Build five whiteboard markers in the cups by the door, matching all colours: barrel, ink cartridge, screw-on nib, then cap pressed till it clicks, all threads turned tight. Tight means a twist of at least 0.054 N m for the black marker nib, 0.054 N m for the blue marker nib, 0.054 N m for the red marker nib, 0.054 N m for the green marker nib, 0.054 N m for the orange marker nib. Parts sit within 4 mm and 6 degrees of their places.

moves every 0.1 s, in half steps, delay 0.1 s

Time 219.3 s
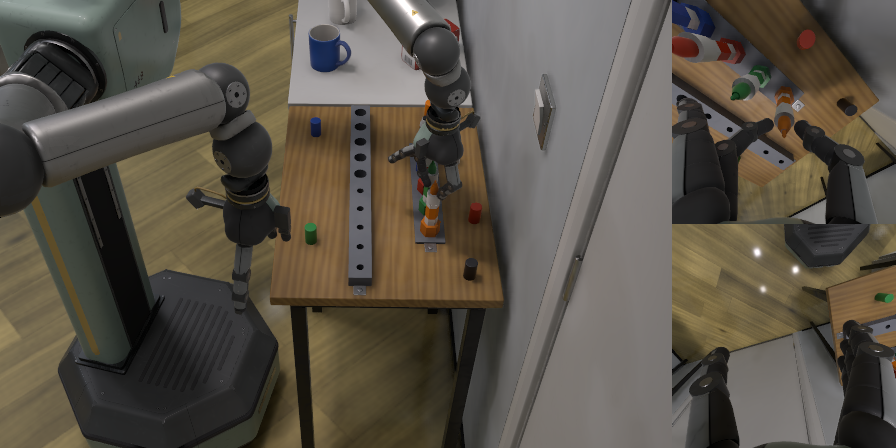C546 R470722441501600500525500597126t500425645i523574647m500574647r477574647e408637403 L546755519499600500575500434023t500521645i523404635m500480647r477399630e502660575

L496498501500386500500i500496496e499504492
L499498503500388500500i500496496e499506492
L499498503500386500500e499506492
L497500503500386500500e499500496
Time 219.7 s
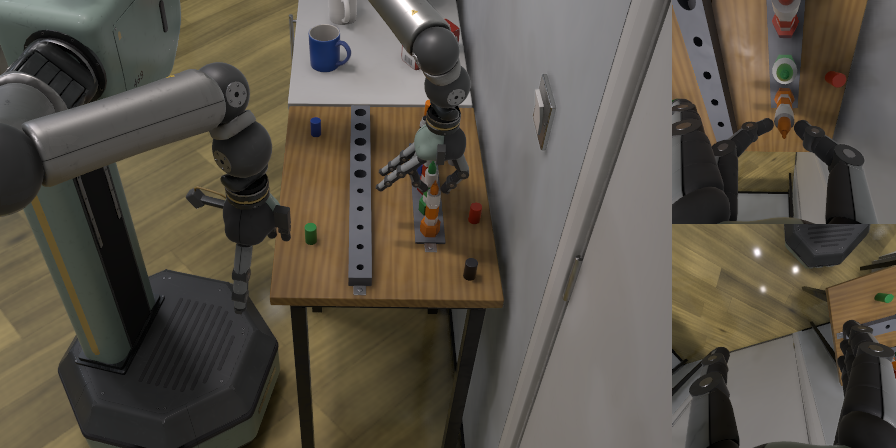C546 R470722441501600500525500597126t500425645i523574647m500574647r477574647e408637403 L546755518500600500599500514023t500521645i523402633m500480647r477398629e503661575

L499498503500388500500i500493494e499500496
L499498503500388500500e499506492
L497498503502386499500i500496496e499504496
L497498503502388499500e499502496
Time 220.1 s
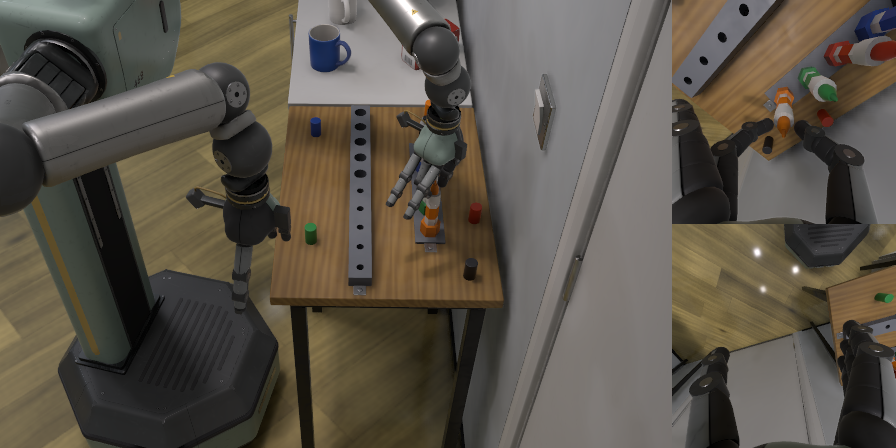C546 R470722441501600500525500597126t500425645i523574647m500574647r477574647e408637403 L546755518500600500555500584023t500521645i523398629m500480647r477398629e502660575

L499498503499388498500e500504494
L499500503499386498500i500497497e499502492
L497498503500386500500i500496496e498500494
L497498503500388500500i500496496e498500494
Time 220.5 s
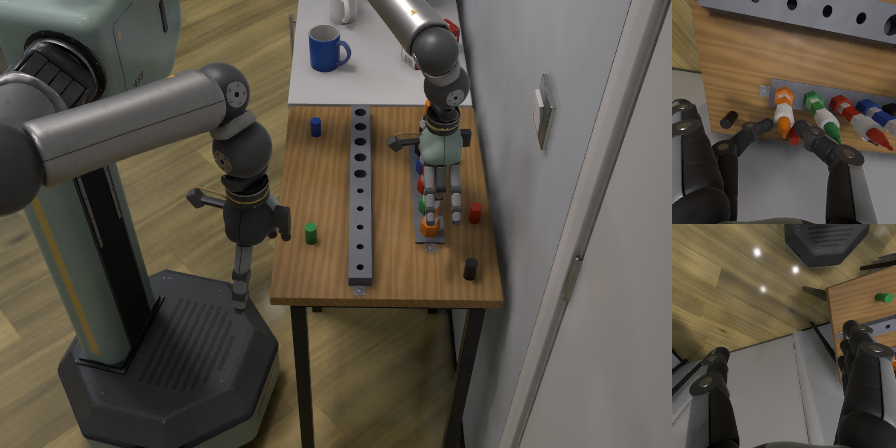C546 R470722441501600500525500597126t500425645i523574647m500574647r477574647e408637403 L546755518500600500473500596023t500521645i523401632m500480647r477398629e502660575

L499498503500388500500i500496496e499506492
L499498503500388500500i500496496e499504490
L497500503500394500500i500496496
L497498503499434498500
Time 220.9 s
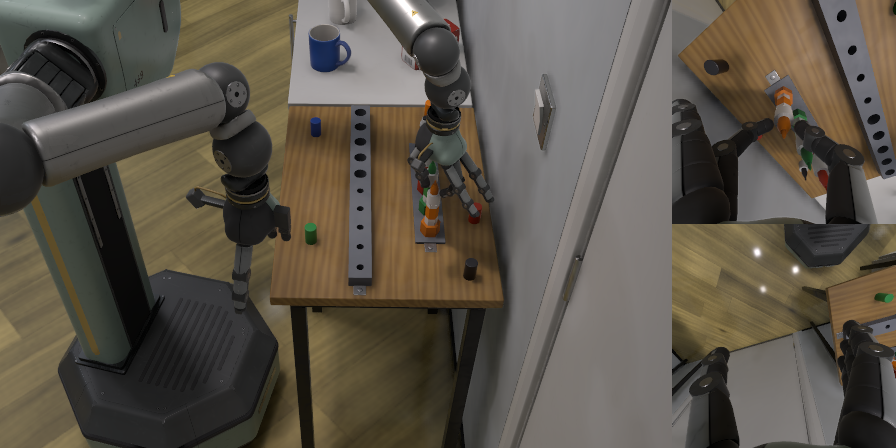C546 R470722441500600500525500597126t500425645i523574647m500574647r477574647e408637403 L546755518500600501410499543023t500521645i523401633m500480647r477398629e502661575

L499498503
hold
L497498503500500500500i500496496
hold
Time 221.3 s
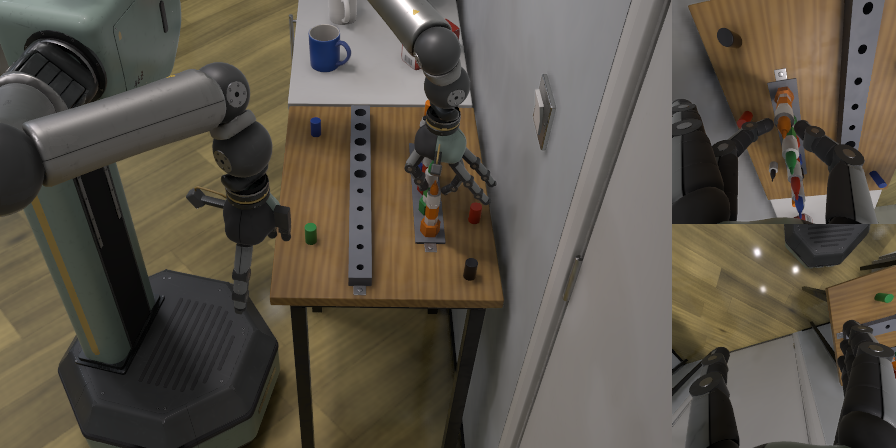C546 R470722441501600500525500597126t500425645i523574647m500574647r477574647e408637403 L545755519500600500403500525023t500521645i523402633m500480647r477398629e503662575

L499498503t500498500m500502500
L499498503500502500500t500495500m500505500
L498500501500504500500
L498500501500504500500t500495500m500505500
L497498503500512500500t500495500m500505500
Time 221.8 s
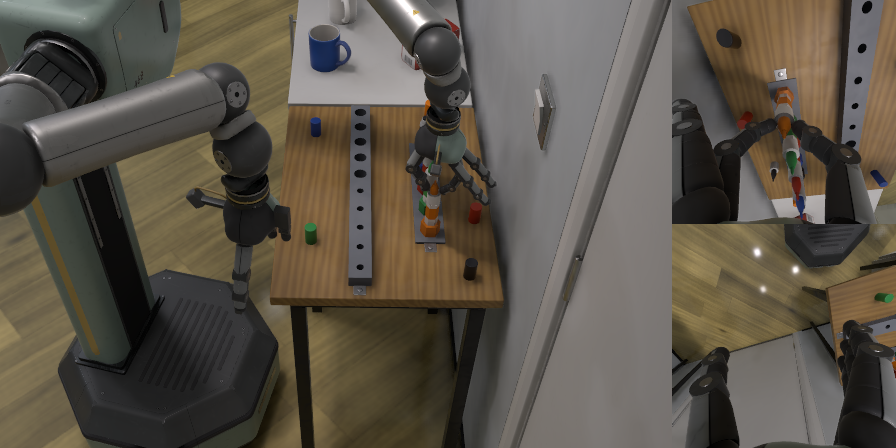C546 R470722441501600500525500597126t500425645i523574647m500574647r477574647e408637403 L546755518500600501404500527015t500517645i523402633m500485647r477398629e503662575

L497498505500548500500t500499500m500502500e496484495
L499498504498588501500t500495498i500497497m500510496r500502502
L499498503498606501500t500490495i500501500m500518491r500506505
L497498503500608500500t500486494i500503503m500522489
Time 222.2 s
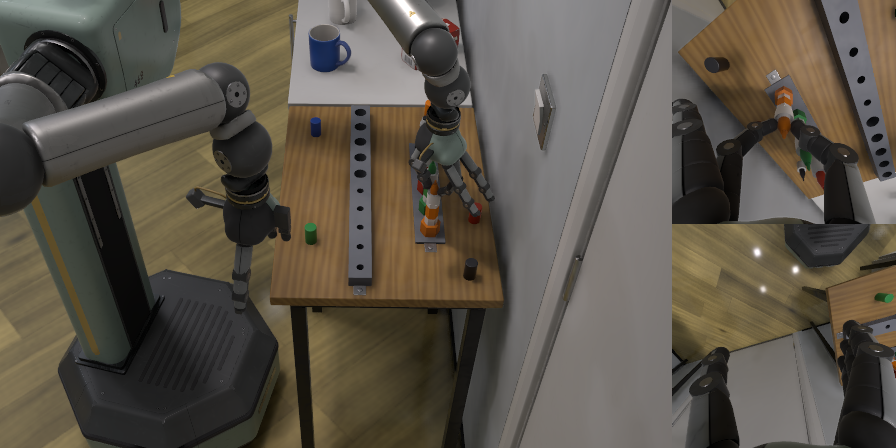C546 R470722441501600500525500597126t500425645i523574647m500574647r477574647e408637403 L546755518500600500432500573012t500516645i523403634m500486647r477399631e502658575

L497498503500608500500i500505504r500506505e491474486
L499498503500608500500t500486494i500504503m500521490r500506505e493482485
L499498503500610500500i500504503r500507505e497496490
L499498503498608501500i500504502r500507505e500504494
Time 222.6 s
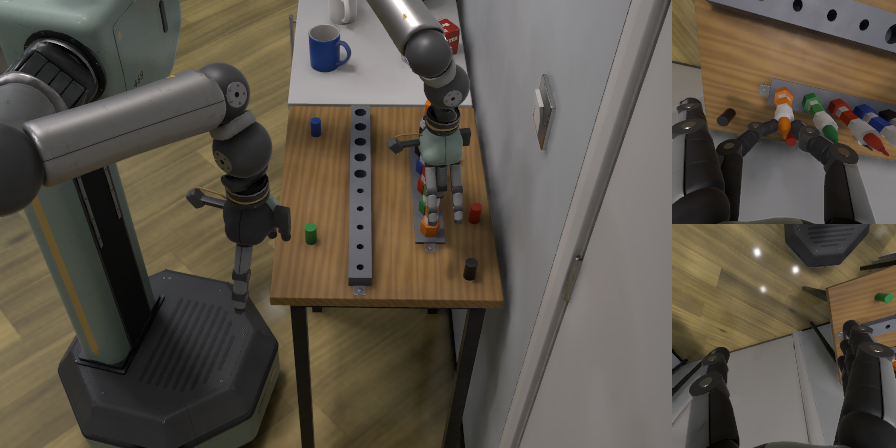C546 R470722441501600500525500597126t500425645i523574647m500574647r477574647e408637403 L546755518500600500498500600010t500515644i523408638m500487646r477405636e501654573

L499498503500608500500r500507504e498500494
L497498503500610500500i500501501r500507504e499504492
L497498503500608500500i500505503r500507504e500506494
L499498503500610500500i500506504r500507504e499504492
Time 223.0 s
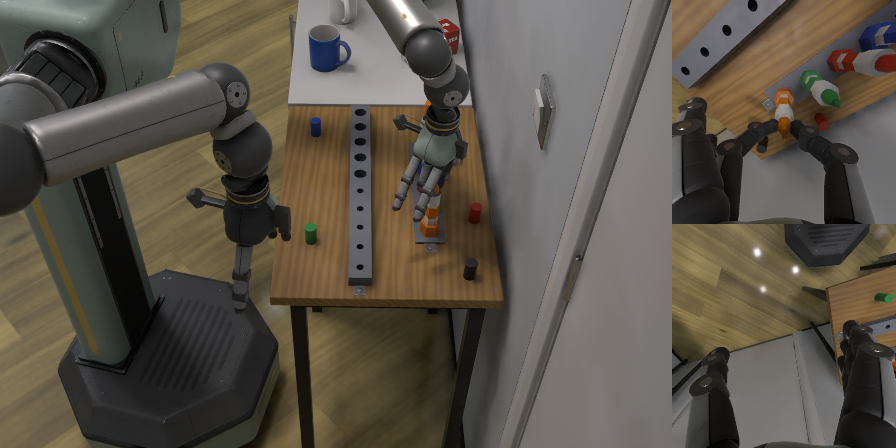C546 R470722441500600500525500597126t500425645i523574647m500574647r477574647e408637403 L546755518500600500572500570010t500515644i523411639m500487646r477414641e501653573

L499498503500608500500i500503502r500506503e500504494
L497498503500610500500i500502501e501506496
L497500503500608500500e501506496
L499500503500610500500i500500499r500503501e500506494
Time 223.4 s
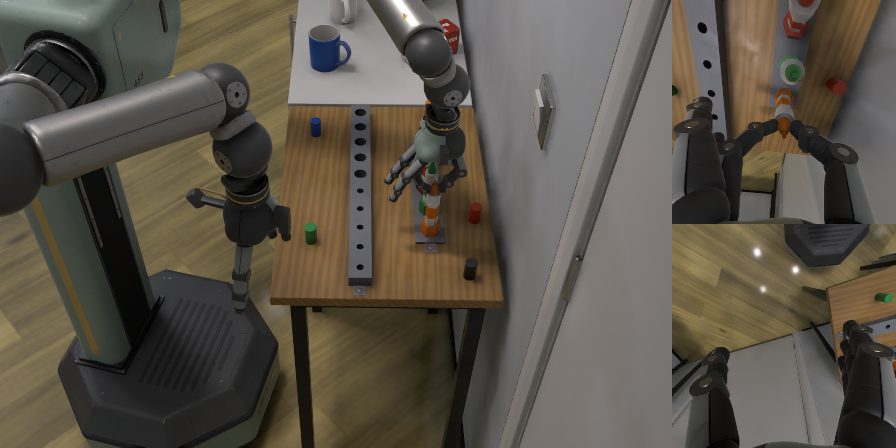C546 R470722441500600500525500597126t500425645i523574647m500574647r477574647e408637403 L545755518500600500599500485010t500515644i523416643m500487646r477420644e501654573

L499498503498610501500i500501500e499502492
L499498503498610501500i500502501e498498492
L499498503500608500500i500505502e499506492
L497498503500610500500e501508496
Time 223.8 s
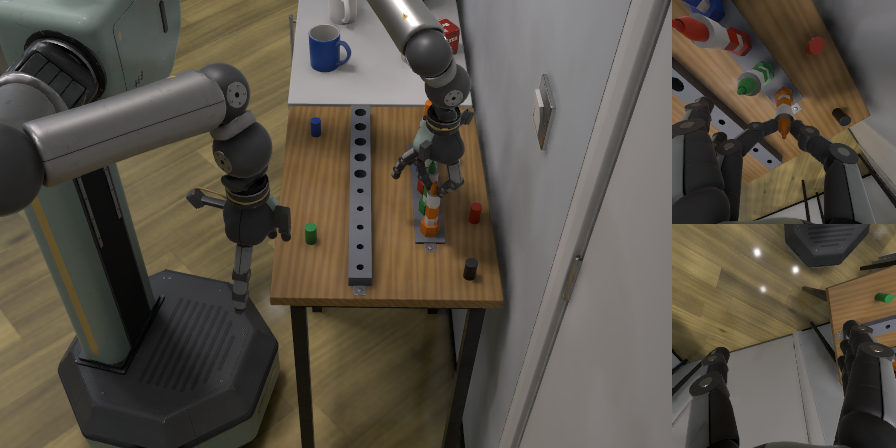C546 R470722441500600500525500597126t500425645i523574647m500574647r477574647e408637403 L546755518500600500556500417010t500515644i523418643m500487646r477423645e501653573

L497498503500610500500e500506494
L499498503500608500500i500502501e498500492
L499498503500596500500e499504492
L499498503500584500500
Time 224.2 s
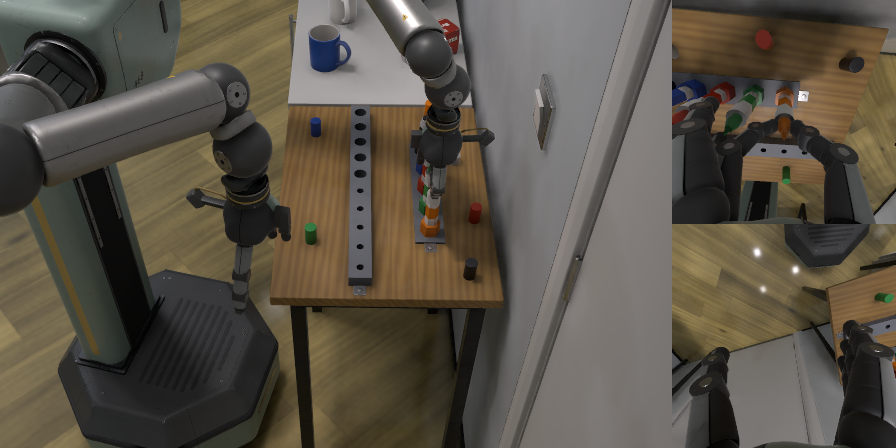C546 R470722441500600500525500597126t500425645i523574647m500574647r477574647e408637403 L546755518500600500489500401010t500515644i523422645m500487646r477423645e500653573

L499498503498570501500e500504494
L497498503498556501500
L497498503500532500500
hold
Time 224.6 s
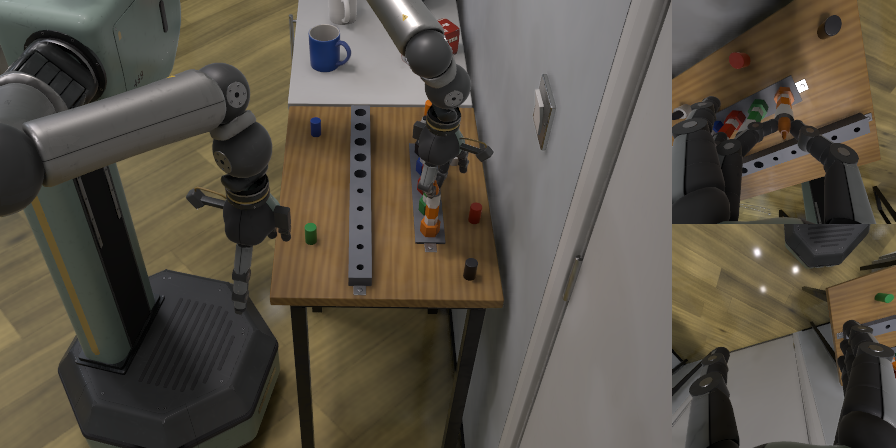C546 R470722441500600500525500597126t500425645i523574647m500574647r477574647e408637403 L546755518500600500444500417010t500515644i523422645m500487646r477423645e500653572

hold
Lt500489496m500516494
L499496503t500496499m500506498
Lt500501500m500499500
L499494503
Lt500501500
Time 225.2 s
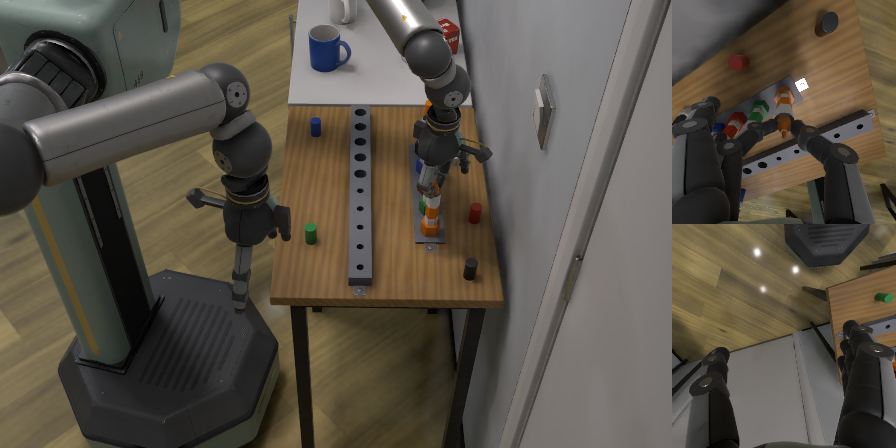C546 R470722441501600500525500597126t500425645i523574647m500574647r477574647e408637403 L546755518500600500443500417013t500516645i523422645m500485647r477423645e500652572

L497492503m500500499
L497476503t500503499m500498499
L499460503500494500500t500508500i500492496m500492500r500492496
L501454508500468500500t500511500i500485491m500489500r500484491
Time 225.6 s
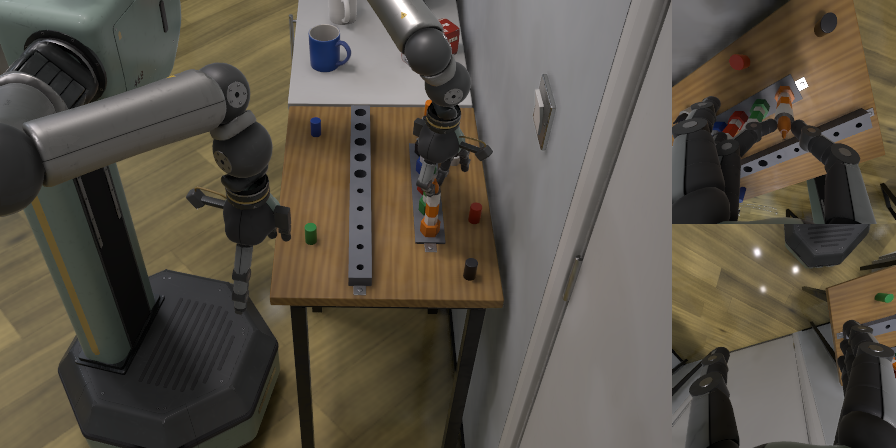C546 R470722441500600500525500597126t500425645i523574647m500574647r477574647e408637403 L546751518500600500444500417016t500518645i523422645m500484646r477423645e499649573

L504458518500440500500t500512501i500481488m500488501r500483490
L508468531499416498500t500508500i500485490r500484490
L512478542500402500500i500488492r500488491
L512488549500400500500r500492494
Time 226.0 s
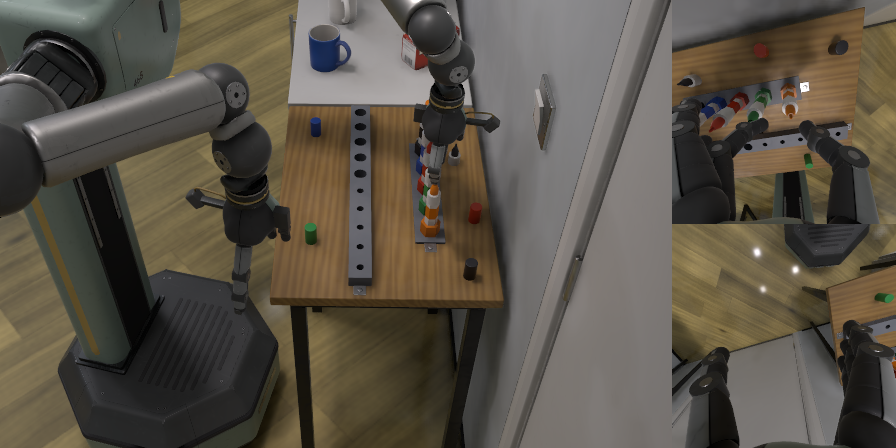C546 R470722441501600500525500597126t500425645i523574647m500574647r477574647e408637403 L547743523500600500490500400039t500529645i523404634m500472647r477404634e501649579

L514492548500396500500i500496496e507512535
L511498547500398500500t500501500i500498498r500496496e505508530
L511498547500398500500r500498498e503502528
L511498547500398500500r500498498e502500525
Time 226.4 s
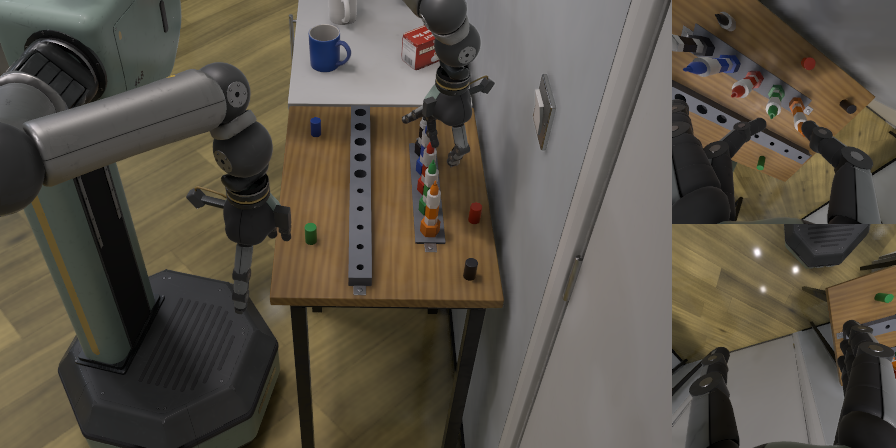C546 R470722441500600500525500597126t500425645i523574647m500574647r477574647e408637403 L550742533500600500562500422041t500530645i523398630m500471647r477399631e502650588

L514498548500396500500r500497497e502502525
L514502548500398500500e502504525
L512504549500396500500e504508524
L511504547502398499500e503512522
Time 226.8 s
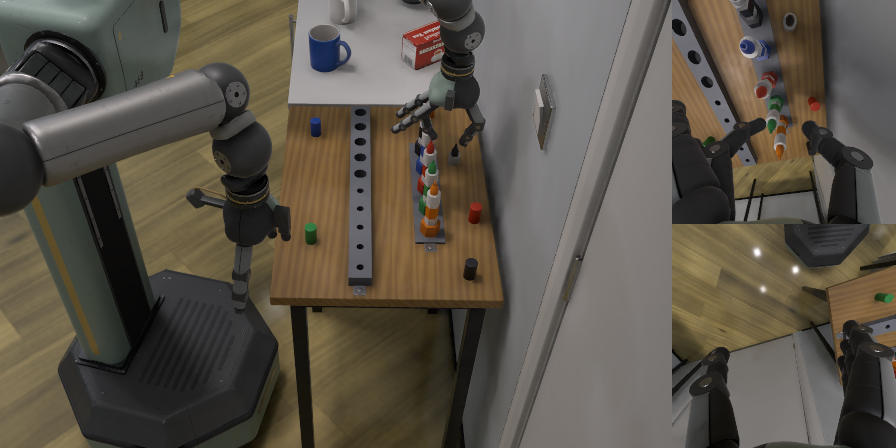C546 R470722441501600500525500597126t500425645i523574647m500574647r477574647e408637403 L553742542500600499598500479041t500530645i523397629m500471647r477400631e502650593

L514506548502396499500e501510523
L513508546500398500500e501512523
L513508546500396500500e500510521
L512512544500398500500e502516518
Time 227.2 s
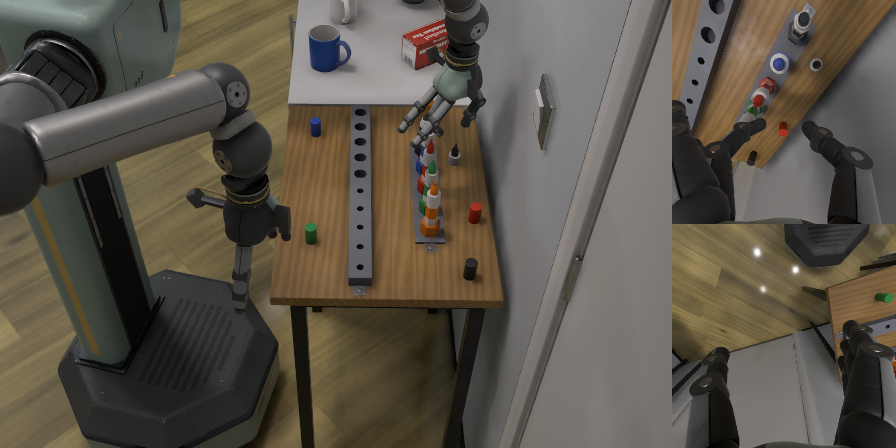C546 R470722441500600500525500597126t500425645i523574647m500574647r477574647e408637403 L557744553500600500579500562041t500530645i523397629m500471647r477400631e503652601

L512516544500400500500e502516518
L511524547500404500500e502518518
L514534548502416499500
L515556552502450499500
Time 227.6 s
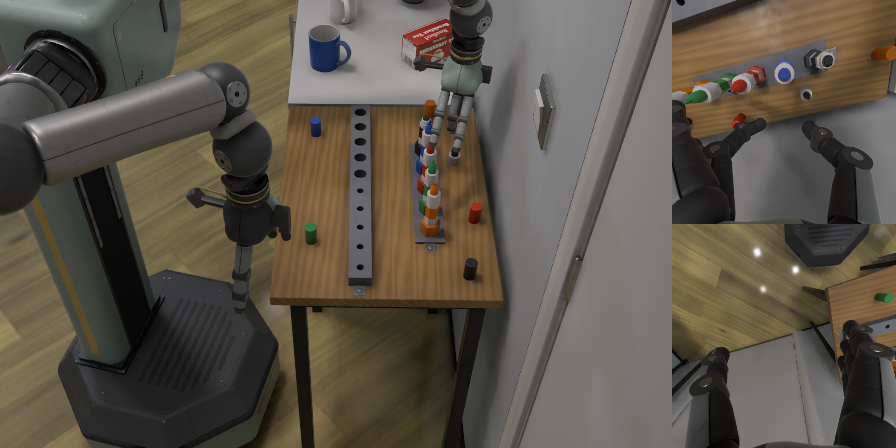C546 R470722442501600500525500597126t500425645i523574647m500574647r477574647e408637403 L560749563500600500517500599041t500530645i523397629m500471647r477400631e503657606

L512574551499482498500
L508572537
L504556518
L500536506500502500500
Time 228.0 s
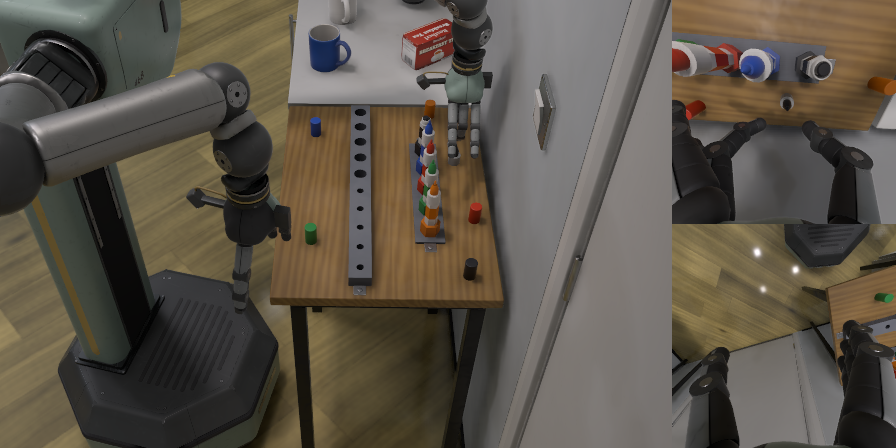C546 R470722442500600500525500597126t500425645i523574647m500574647r477574647e408637403 L563762571500600500502500600041t500530645i523397629m500471647r477400631e504664609

L498518501
L497506499
hold
hold
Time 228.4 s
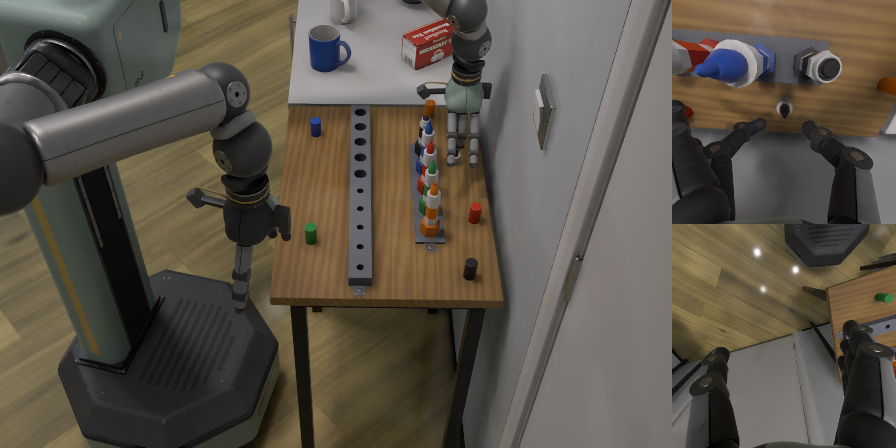C546 R470722441501600500525500597126t500425645i523574647m500574647r477574647e408637403 L563768572500600500502500600041t500530645i523397629m500471647r477400631e504667608

hold
hold
hold
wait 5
L498514501t500497500m500504500r500498498
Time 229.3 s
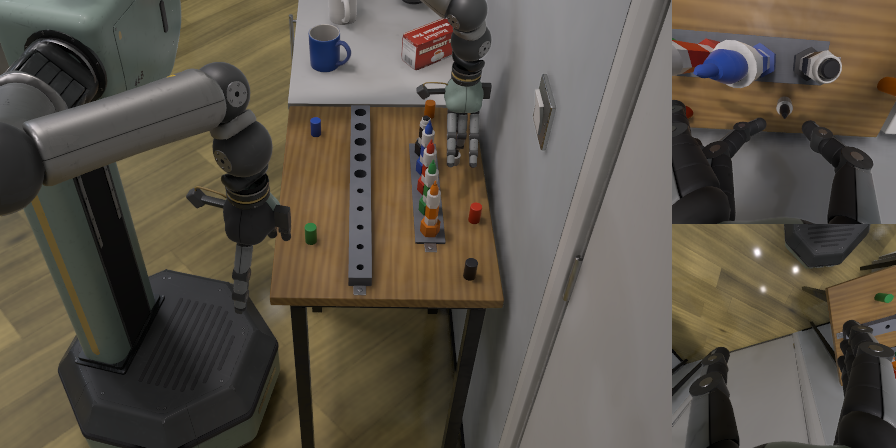C546 R470722442500600500525500597126t500425645i523574647m500574647r477574647e408637403 L563768572500600500502500600041t500530645i523397629m500471647r477400631e504667608

L498530501t500493500m500507500
L497538503t500490500m500510500
L497536503t500488500m500511500
L498528501t500488500m500511500
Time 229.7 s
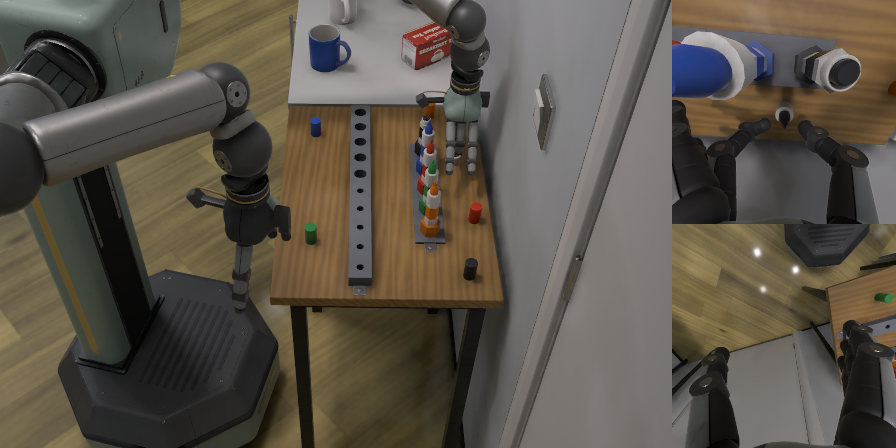C546 R470722442500600500525500597126t500425645i523574647m500574647r477574647e408637403 L563775572500600500502500600025t500523645i523397629m500480647r477400632e504672607

L498518501t500497499i500501501m500505498
L498508501t500499500i500500501m500501500
Lt500499500m500501500
Lt500494499i500502502m500508498r500498498
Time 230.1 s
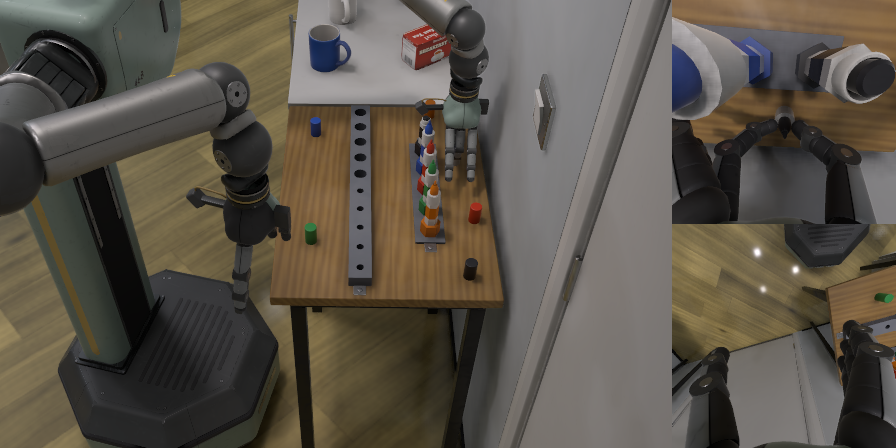C546 R470722442500600500525500597126t500425645i523574647m500574647r477574647e408637403 L563778572500600500502500600016t500518645i523397629m500485646r477400632e505674606

Lt500490497i500505504m500515495r500501501
Lt500488495i500507506m500518492r500505504
Lt500489496i500508506r500506505
L498494501500498500500i500506504r500507505
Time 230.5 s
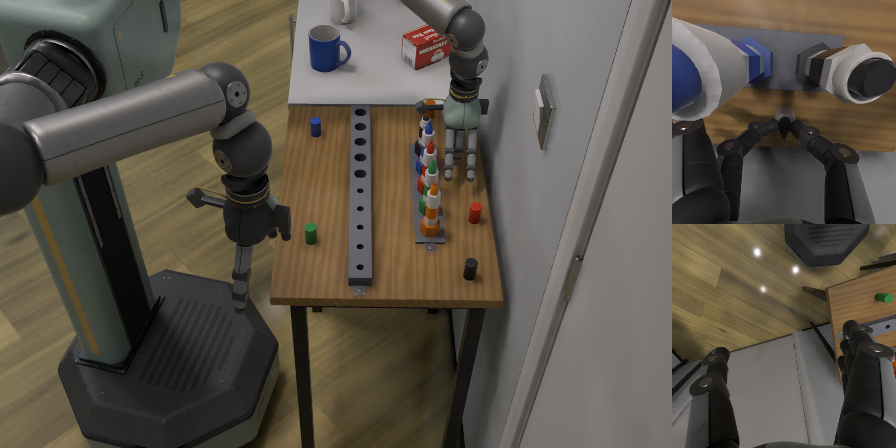C546 R470722442500600500525500597126t500425645i523574647m500574647r477574647e408637403 L563778572500600500502500600010t500515644i523405636m500487646r477404635e505674606

L496480501500490500500i500505503r500506504
L494462502500480500500i500506504
L484444503500462500500i500507504r500505503
L472430503500444500500i500507504r500506503
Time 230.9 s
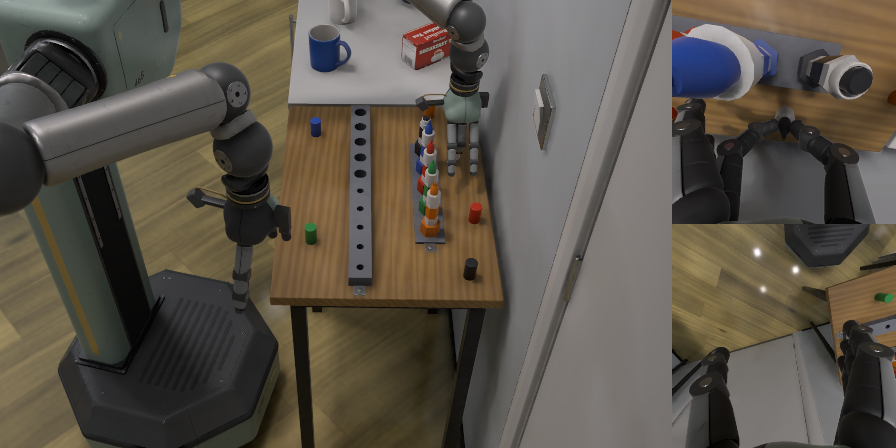C546 R470722441500600500525500597126t500425645i523574647m500574647r477574647e408637403 L562771572500600500486500599010t500515644i523412640m500487646r477411639e504670610

L464422505500432500500e488462542
L463418510500424500500i500505502r500505503e486442534
L463424516500418500500i500504502r500506503e483442533
L463436521500416500500e481452533
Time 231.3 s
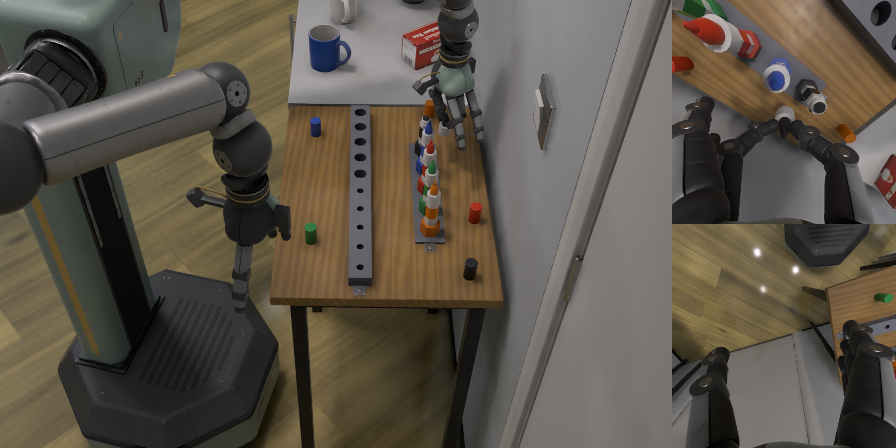C546 R470722442500600500525500597126t500425645i523574647m500574647r477574647e408637403 L555754574501600500435500576010t500515644i523419644m500487646r477417643e500659620

L463464522501428502500i500503502r500503501e482464529
L465486522501444502500i500503501r500503501e485478526
L473496515500466500500
L482498508500482500500
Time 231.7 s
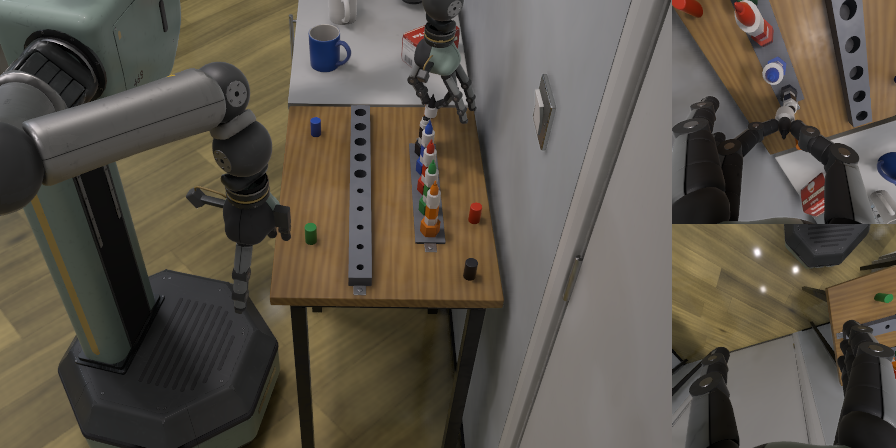C546 R470722442500600500525500597126t500425645i523574647m500574647r477574647e408637403 L548749578500600500410500543010t500515644i523422645m500487646r477422645e497654627

hold
hold
hold
hold
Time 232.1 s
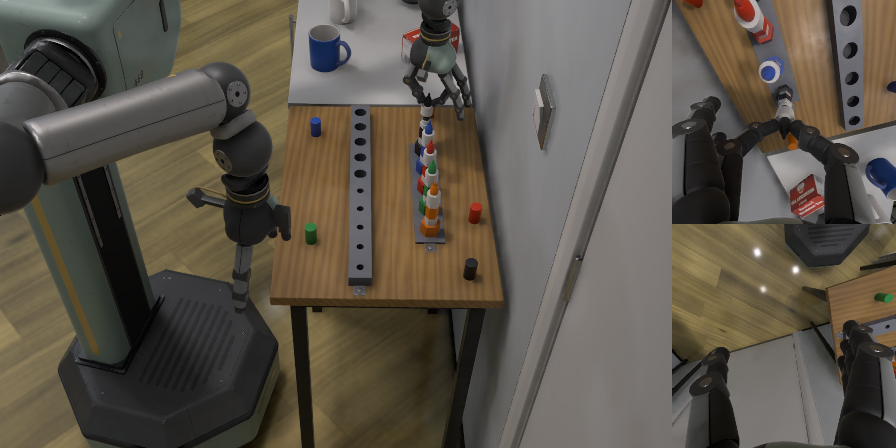C546 R470722442500600500525500597126t500425645i523574647m500574647r477574647e408637403 L547749578500600500408500540010t500515644i523423645m500487646r477422645e496654627

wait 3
L498502501
L498506501497498499500
L499510503
L497510503
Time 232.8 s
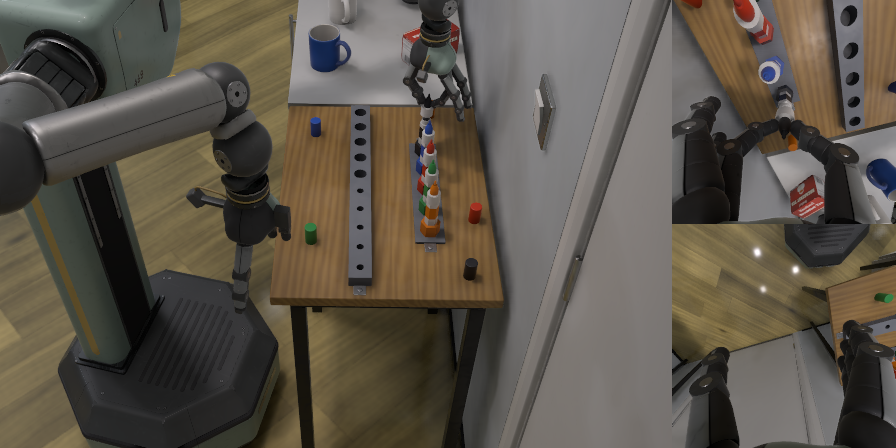C546 R470722442500600500525500597126t500425645i523574647m500574647r477574647e408637403 L547750578500600500408501540010t500515644i523423645m500487646r477422645e496655628

L496510501
L498510501
L498510501
L498510501
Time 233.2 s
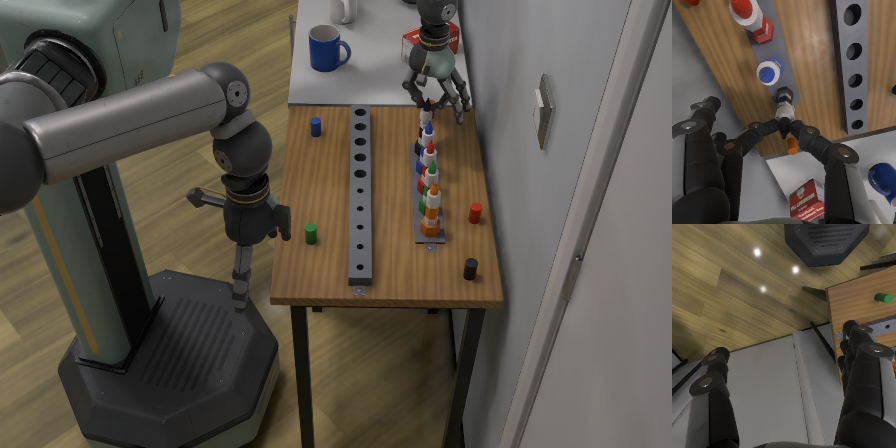C546 R470722442500600500525500597126t500425645i523574647m500574647r477574647e408637403 L547753578501600499408501539010t500515644i523423645m500487646r477422645e497656628

L498508501
L498504501
L498498501
hold
hold
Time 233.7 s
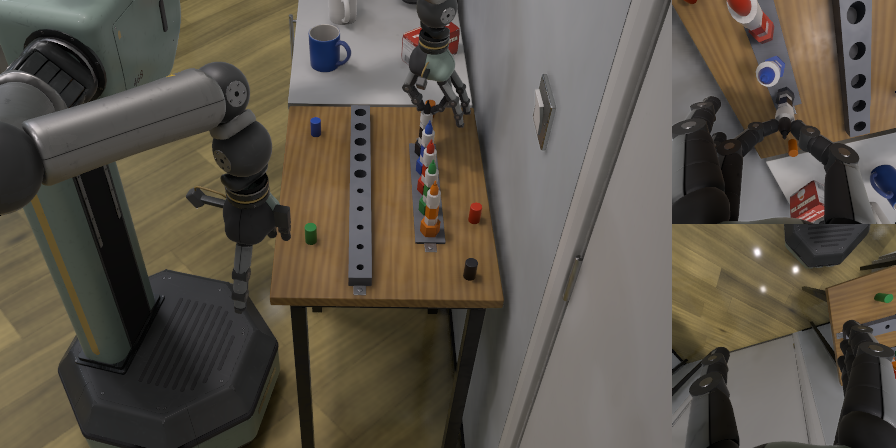C546 R470722442501600500525500597126t500425645i523574647m500574647r477574647e408637403 L547754578501600499408501539010t500516644i523423645m500488646r477422645e497657628

hold
L496498501
hold
L498498501500518500500
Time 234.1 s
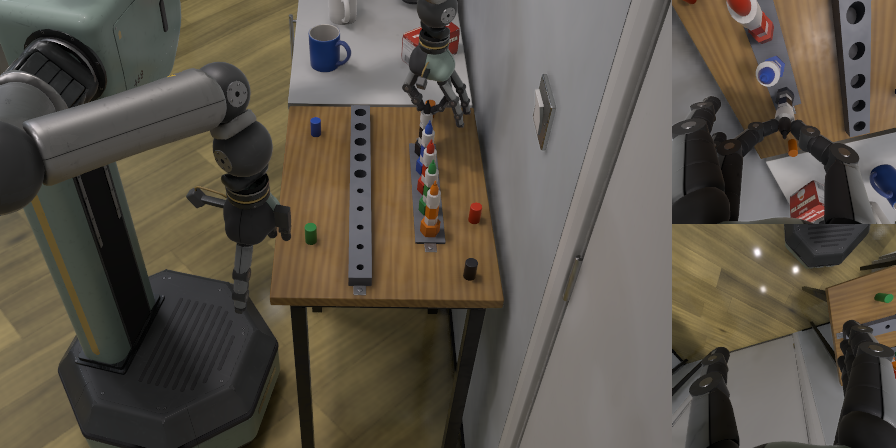C546 R470722442500600500525500597126t500425645i523574647m500574647r477574647e408637403 L547754578501600499408501539010t500516644i523423645m500488646r477422645e497657628

L498498501500562500500
L498498501500598500500
L498498501500612500500e501478485
L498498501500614500500
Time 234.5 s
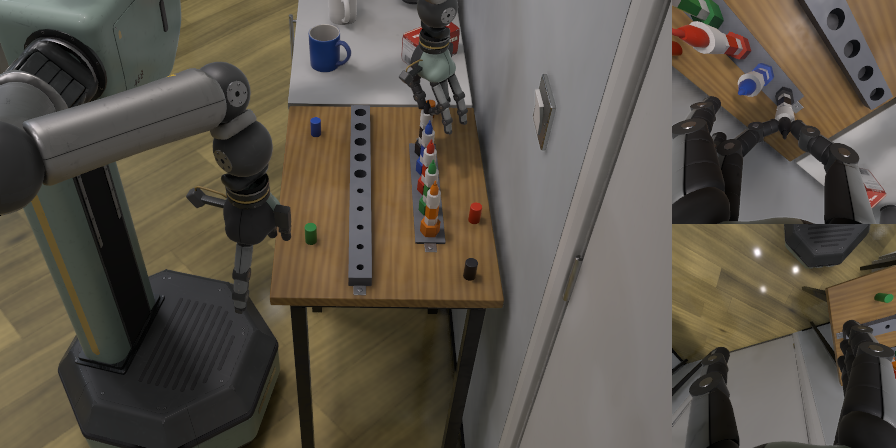C546 R470722442500600500525500597126t500425645i523574647m500574647r477574647e408637403 L547754578500600499440501580010t500516644i523423645m500488646r477422645e497656627

L498498501500614500500e501492491
L498500501500614500500
L498500501500614500500e503502495
L498498501500612500500
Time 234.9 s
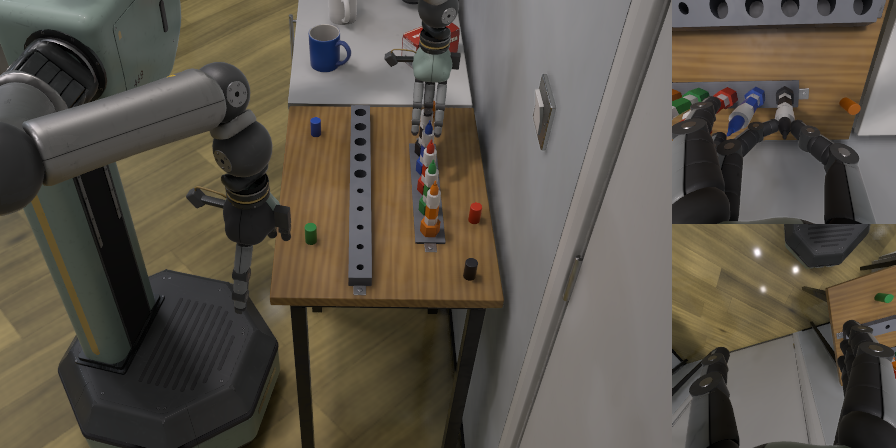C546 R470722442501600500525500597126t500425645i523574647m500574647r477574647e408637403 L547754578500600499531501595010t500516644i523423645m500488646r477422645e497652626

L499498503500614500500e504502492
L498498501500614500500
L498498501500614500500e504502492
L498498501500612500500
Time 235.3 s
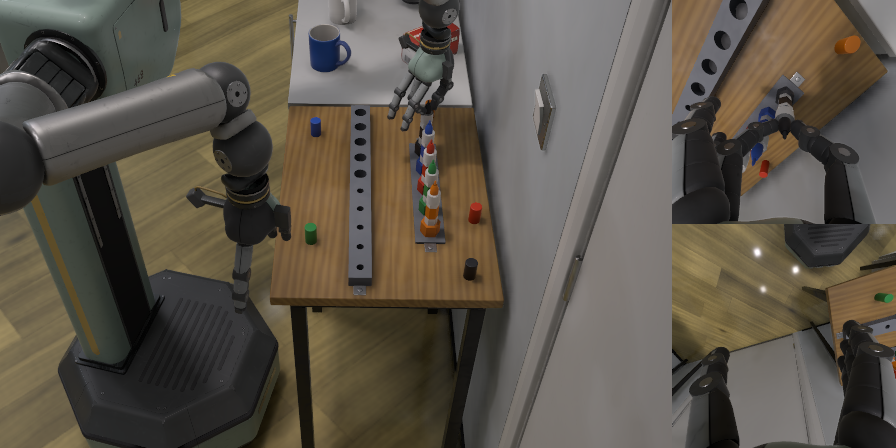C546 R470722442500600500525500597126t500425645i523574647m500574647r477574647e408637403 L547754578499600500588501548010t500516644i523423645m500488646r477422645e497652625

L499500503500614500500m500515494e504504492
L498498501500616500500e503504495
L498498501500616500500e503504495
L498498501500614500500e503502495
